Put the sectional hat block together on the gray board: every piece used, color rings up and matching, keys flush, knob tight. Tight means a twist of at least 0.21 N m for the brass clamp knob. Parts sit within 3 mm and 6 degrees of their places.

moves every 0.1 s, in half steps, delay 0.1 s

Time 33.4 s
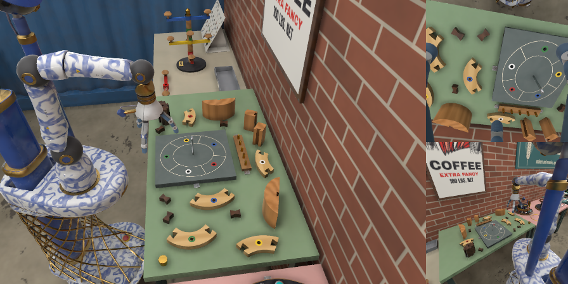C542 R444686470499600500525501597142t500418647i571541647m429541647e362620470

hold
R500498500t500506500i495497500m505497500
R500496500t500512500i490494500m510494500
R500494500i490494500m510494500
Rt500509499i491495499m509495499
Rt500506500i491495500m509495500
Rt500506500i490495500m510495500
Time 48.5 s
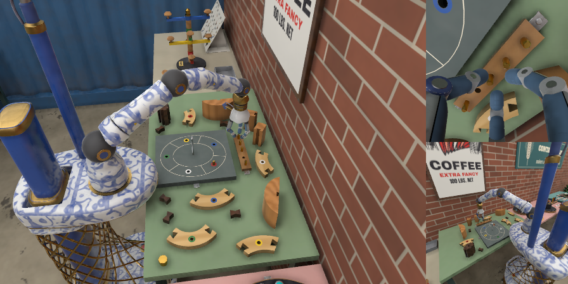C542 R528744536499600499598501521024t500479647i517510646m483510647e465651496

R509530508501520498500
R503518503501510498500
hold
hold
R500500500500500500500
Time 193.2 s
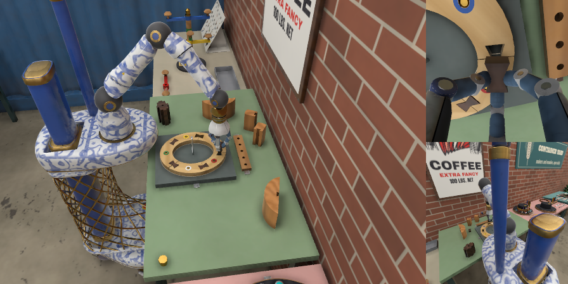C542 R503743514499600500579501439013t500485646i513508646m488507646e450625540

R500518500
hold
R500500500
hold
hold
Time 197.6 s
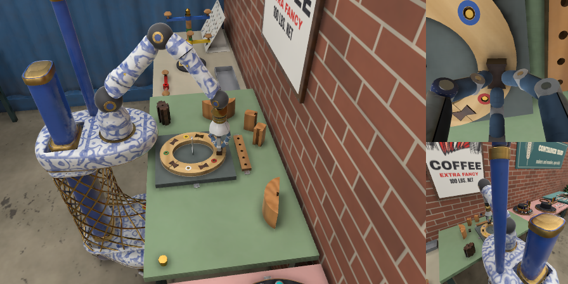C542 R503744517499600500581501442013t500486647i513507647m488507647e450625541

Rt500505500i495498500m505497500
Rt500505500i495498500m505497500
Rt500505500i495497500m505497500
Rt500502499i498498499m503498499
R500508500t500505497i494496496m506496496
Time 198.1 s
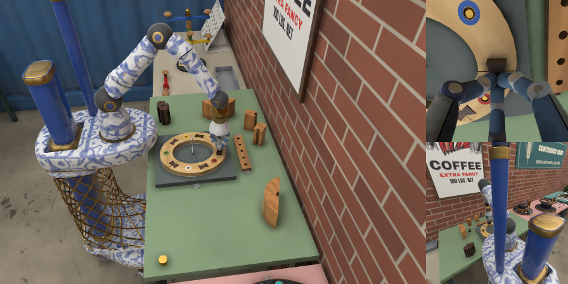C542 R503744517499600500581501442000t500492648i507504648m493504648e450625541

R500516500t500506497i493496496m507496496
R501518498
R498518499m506496497
R498522499t500507497i492495496m508495496
R499526502t500510495i488493493m513492492
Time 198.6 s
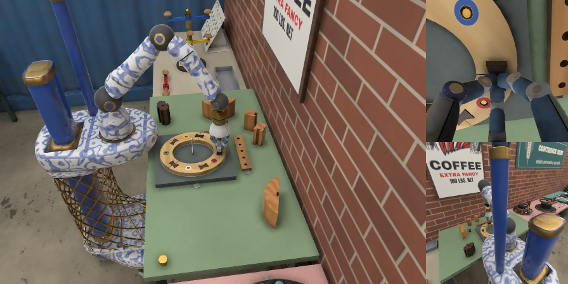C542 R503747517499600500581500442000t500493647i507504647m494504647e451627541

R502524501t500512494i486492491m515491491
R500516500i486492491m514491491
R500516500t500511495i487493492m513492492
Rt500511494i486492491m514492491
hold
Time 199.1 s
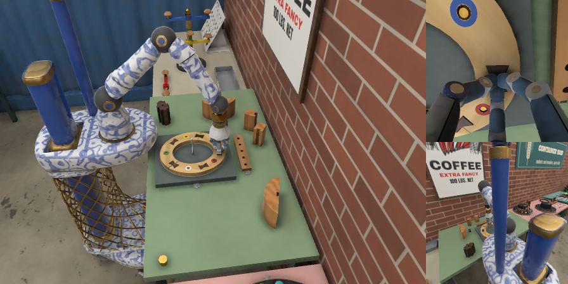C542 R503750517500600500581500442000t500494647i506503647m495503647e453628540

hold
R500502500
R500484500
R500464503500514500500
R499448507500530500500
R502452530500546500500t500504496i493496494m507495494
R505460555500558500500t500493499i504502498m495502498
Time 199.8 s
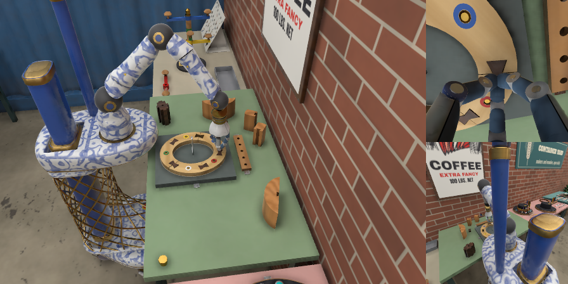C542 R503743518499600500572500431000t500494647i506503647m495504647e448624544

R508472583500566500500t500485500i512507500m487507500
R507480600500568500500t500486501i512508501m487508501e476510575
R508484609500570500500t500490501
R508484609500572500500
R508486609502572501500i502501500m498501500
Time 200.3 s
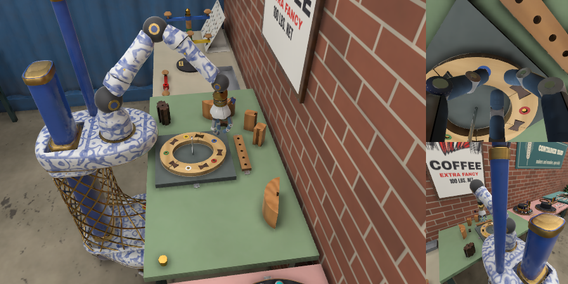C542 R505737539500600499525500403025t500479647i517510647m483510647e442625558

R509486607502572501500
R508486609500572500500
R506486605500570500500
R507490600500570500500
R507500587500566500500
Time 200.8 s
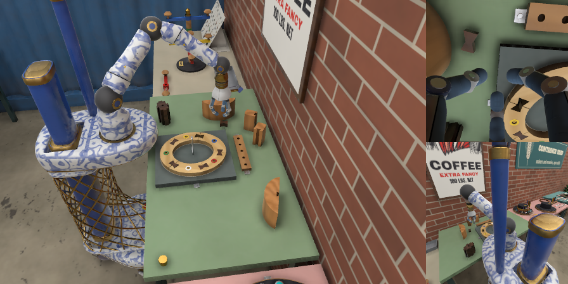C542 R507733568499600499461499408028t500478647i519511647m481511647e435632575

R505524555501556498500
R502546522501546498500e505538529
R500554503503526500500e509536520
R500554500500510500500e512528510
R500552500500502500500e513524506
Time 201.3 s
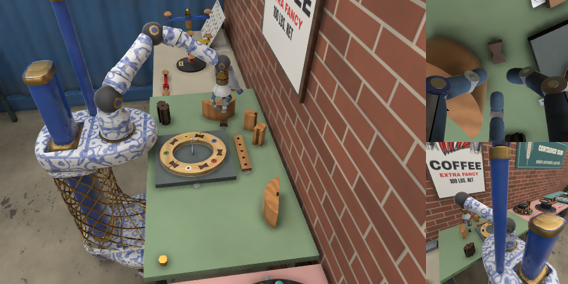C542 R508740581499600499424499435028t500478647i519511647m481511647e435642584

R500550500
R500542497
R498530499
R500516500
hold
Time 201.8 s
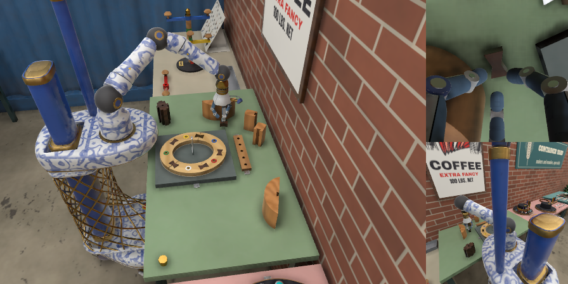C542 R508752581499600499424499435028t500478647i519511647m481511647e438648586

hold
hold
R500514500500502500500
R501530498500504500500
R503534500500504500500
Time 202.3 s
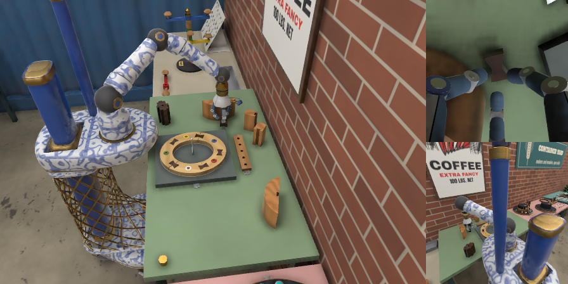C542 R508755581499600499423499436028t500478647i519511647m481511647e439649586

R501528498
R498516499
hold
hold
Rt500503500i498498500m503498500
Rt500505500i496497500m505497500
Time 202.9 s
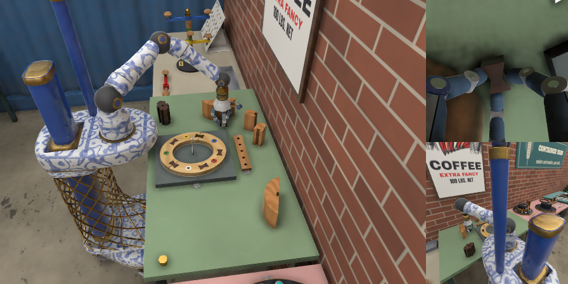C542 R508760580499600499422499437028t500478647i519511647m481511647e441652586

Rt500505500
Rt500505500i496498500m505497500
Rt500505500i495498500m505497500
Rt500503500i498499500m505497500
Rt500507497i491495496m509495495
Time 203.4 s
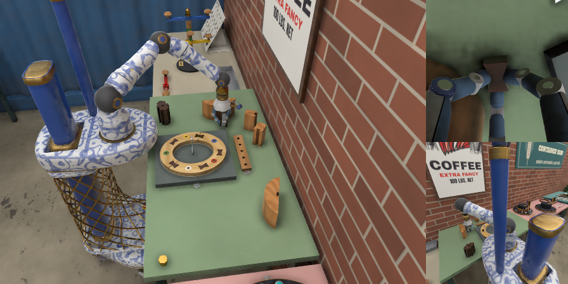C542 R508760580499600499422499437017t500484647i515509647m486508648e441652586

Rt500514492i482490489m518490488
R500498500t500519488i475486482m524486481
R500476500i476486483m523487483
R500452500t500518490i477486484m522487484
R500430500m522488485
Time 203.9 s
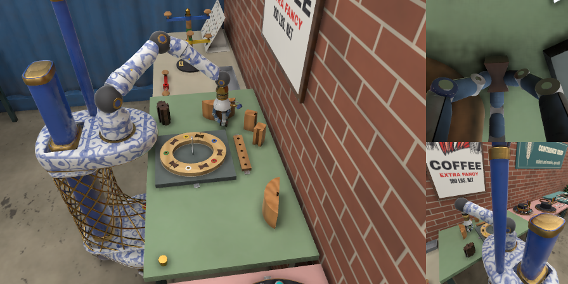C542 R508756581500600499422499437013t500486646i513508646m488507646e439649586

R498420499
R495418493500498500500
R487428484500496500500e472458490
R466456460500494500500
R444484439499494502500
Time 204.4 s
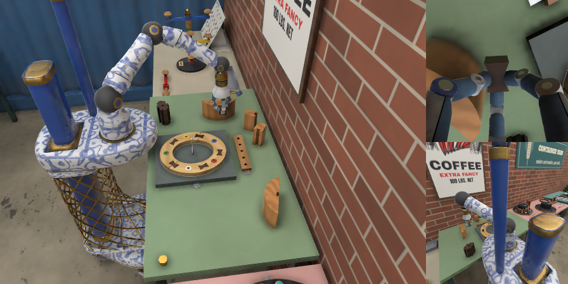C542 R507738579500600500423500436013t500486646i514508646m488507646e434639583

R432500428499494502500
R432504425499494502500
R432504425499494502500
R434504426499494502500
R434506429
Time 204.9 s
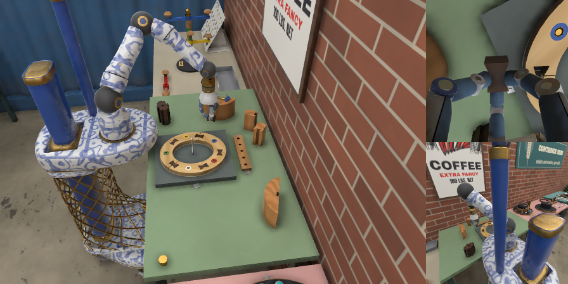C542 R491737561500600500427500432013t500486646i514508646m488507646e426626576

R439508433499496502500
R458524453499494502500
R477540474e520510501
R492540491
R498530496498498499500
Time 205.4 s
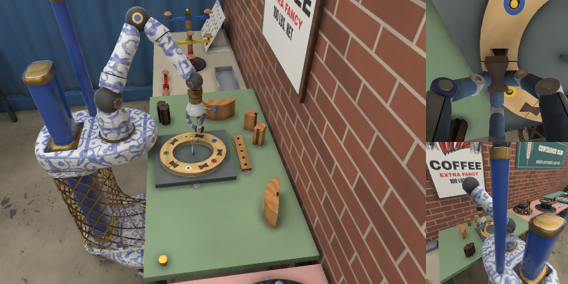C542 R477742547499600500430500429013t500486646i514508646m488507646e426621570

R498516499t500517491i478485484
R500506500500500500500
R500500500
hold
hold
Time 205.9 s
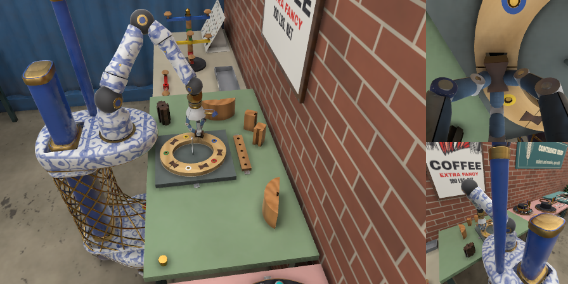C542 R477746546499600500430499428013t500485646i514507646m488507646e428623571

hold
R503500500501502506500
R507502501501508518500
R507504501501508521500
R504506501
R500506500500502503500
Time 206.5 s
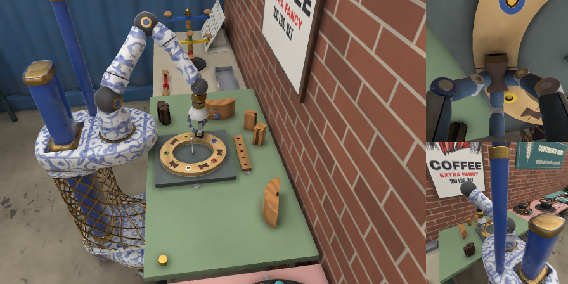C542 R478747547490599500428493431013t500485646i514507646m488507646e432627572

R498504499
R500504500m522489486
hold
hold
hold
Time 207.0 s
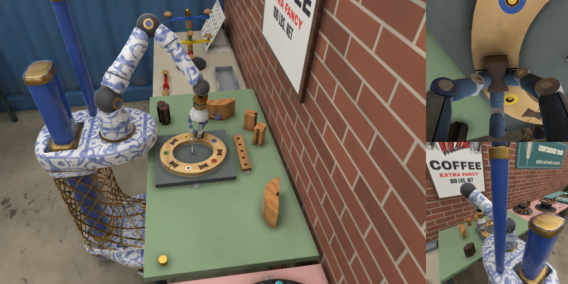C542 R478748547488599500427492432013t500485646i514507646m488507646e433628573

R499500502500502500500
hold
R499502502500500497500
R497504500498500490500t500515492i480487486m519491488
R494504501497500485500t500512494i484489489m515493491
R493506502495500483500
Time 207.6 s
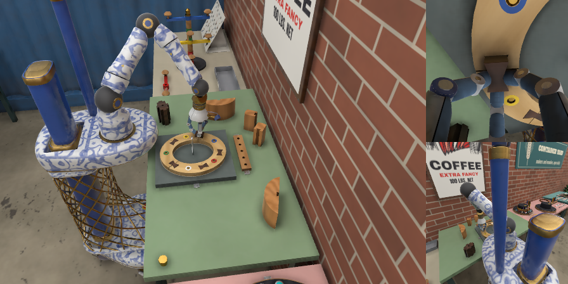C542 R477749547493600499426494432014t500485646i514508646m488507646e431626573

R497506500497500488500
R497504500t501513493i482488488m516492490
Rt501512494i483489490m515492492
hold
R500500500t501514493i481488488m517491490
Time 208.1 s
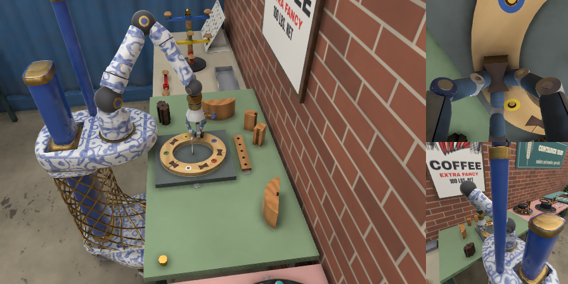C542 R477749547500600498426499433014t500485646i514507646m488507646e429625573

Rt500507497i490493495m509495496
Rt500499500i500499500m501500500
Ri501500500m499500500
Rt500499500i501501500m499501500
Rt500499499i501501499m498501499
Rt500498499i502501499m498502499
Rt500497499i503502499m497502499
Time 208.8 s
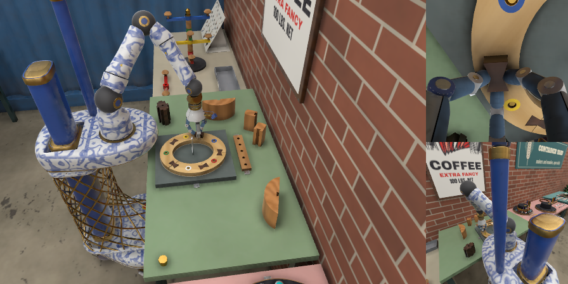C542 R477749547500600498426499433019t500482646i516509646m486508646e429625573

Rt500498500i502501500m498501500
R500492500t500498501i501501501m497501501
R500478500m498501501
R498474499
R498478499t500499500
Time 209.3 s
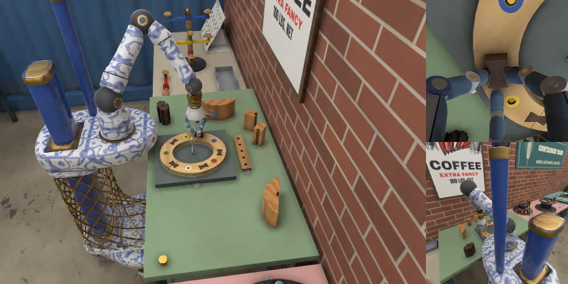C542 R477746547500600498426499433025t500479646i518510646m483510646e427623572

R507486498500496500500
R518494494502488501500
R518500494503486503500m499500500
R511500496i500501500
hold
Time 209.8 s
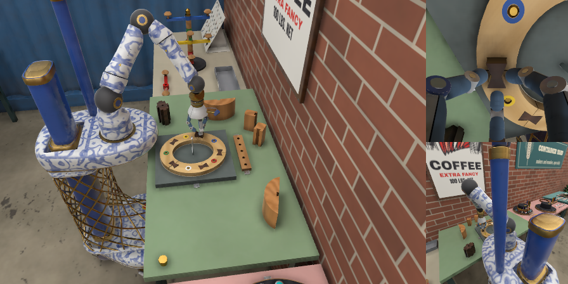C542 R480744546499600499431499427026t500479646i518510646m482510646e429623570

hold
Rt500504500i496498500m504498500
hold
Rt500504500i496497500m504498500
Rt500504500i496497500m504498500
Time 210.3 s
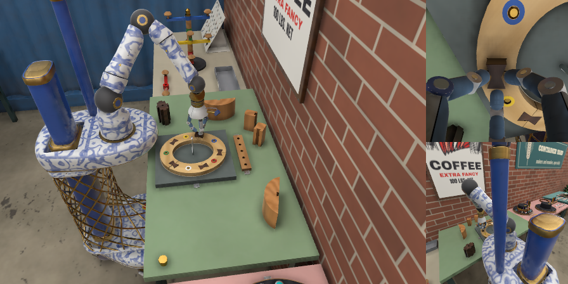C542 R480744546499600499431499427020t500482646i515509647m484509647e429623570

Rt500504500i496497500m504498500
Rt500504500i496498500m504498500
Rt500504500i495498500m504498500
Rt500504500i495498500m504497500
Rt500504500i495497500m504497500
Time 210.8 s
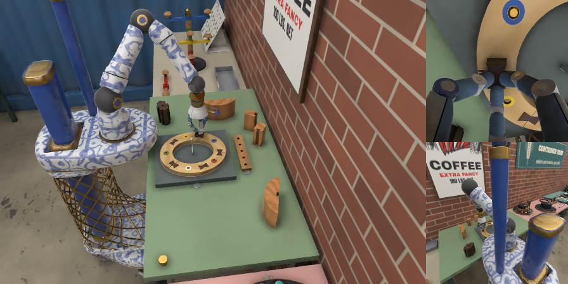C542 R480744546499600499431499427007t500488646i509506647m490506647e429623570

Rt500504500i495497500m505497500
Rt500504500i496497500m505498500
Rt500505500m505498499
R500504500t500502500i497498499m503499499
R500512500t500504498i493496496m507496496
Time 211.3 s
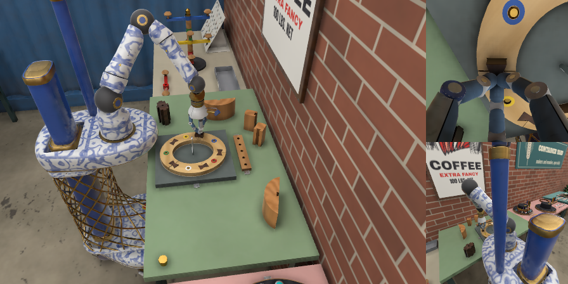C542 R480745546499600499431499427000t500492647i507504648m493504648e429623570

R500516500t500505497
R498518499i493496496m507496496
R498520499
R500524500500498500500
R500528500t500504498
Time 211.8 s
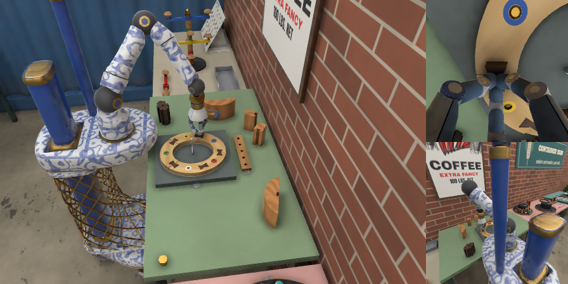C542 R479748546500600499432499427000t500492647i505502647m493502647e431624571

R500532500t500506497i492496496m509496496
R502528501t500510495i487493493m514494493
Rt500511494i485492491m515492491
R500516500
hold
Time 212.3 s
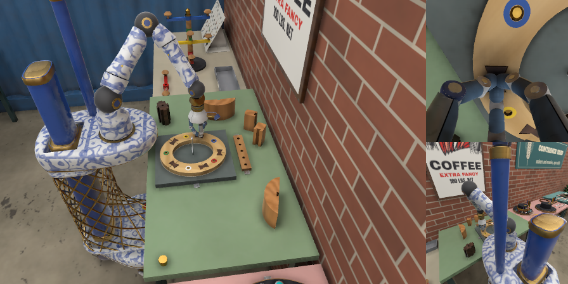C542 R479750546500600499432499427000t500493646i505503647m494502647e433626571

hold
R502506501
R502494501
R502484501
R500478500
R498476499
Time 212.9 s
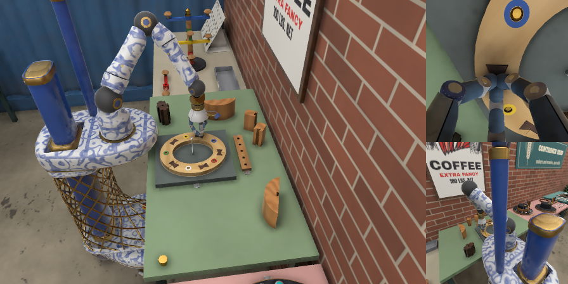C542 R480748546499600499432499427000t500493646i505503647m494503647e431625571

R498480499
R499488502
hold
Rt500508497i489494494m512494494
Rt500503498i495497497m506497497
Rt500503498m505498497
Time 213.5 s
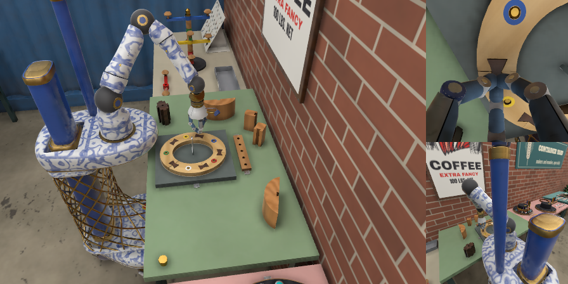C542 R479745546499600499432499427000t500492647i506503647m494503647e429623570

R499500502t500492501i506503500m494503500
R499500504t500471502i525514502m475515502
Rt500461500i536521500m467519500
Rt500469499i535520499m466520499
Rt500479498
Rt500491499
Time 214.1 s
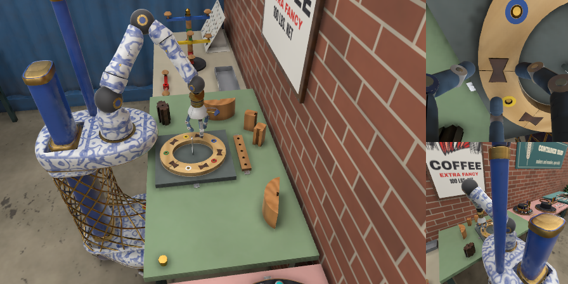C542 R479745547499600499432499427073t500455647i539522648m462521648e429623570

R499498502i503503499m496503499
R491498511502498501500
R472494542503492505500e480486497
R441484586506482512500e458468485
R408468621505470517500e440452470
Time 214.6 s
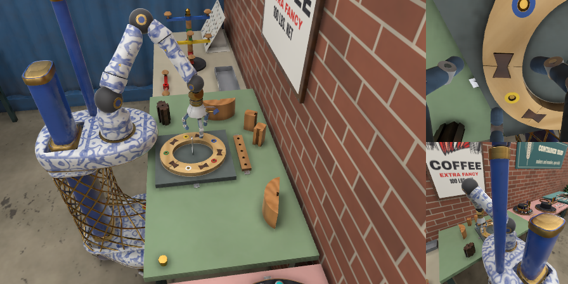C542 R475744553497600501435498424088t500448647i545526646m455526646e424619569

R381452638503460515500e425442453
R370436634502452507500e420440436
R371426617501448498500e422444425
R385426592500452490500e435456422
R409434568503460487500e448470427
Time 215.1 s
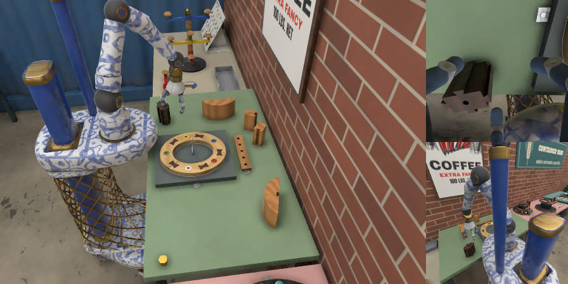C542 R444729586492600499470496405088t500448647i545526646m455526646e404605552

R438450545504472488500e464480446
R468472523503484493500
R488490508
hold
hold
